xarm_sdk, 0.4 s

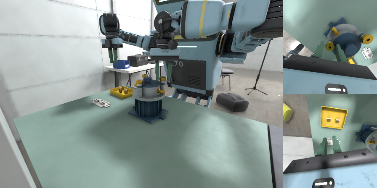R 429 -297 220, -1 0 -100, -30 95 0, 18. L 440 50 176, 1 0 -100, 60 -80 0, 38. Base. Camera 915 335 311, -71 -61 -36, -65 76 -1
right.set_servo_cartesian([429.0, -297.3, 220.5, 179.9, -0.3, -162.5])
right.set_gripper_position(137)
left.set_servo_cartesian([440.3, 50.0, 175.9, 179.8, -0.3, 37.1])
left.set_gripper_position(290)
base.move(0.0, 0.0, 0.0)

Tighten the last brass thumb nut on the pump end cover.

right.set_servo_cartesian([428.8, -297.5, 220.5, 179.9, -0.4, -162.5])
left.set_servo_cartesian([440.2, 49.9, 175.8, 179.7, -0.1, 64.4])
left.set_gripper_position(166)
base.move(0.0, -0.1, 0.0)
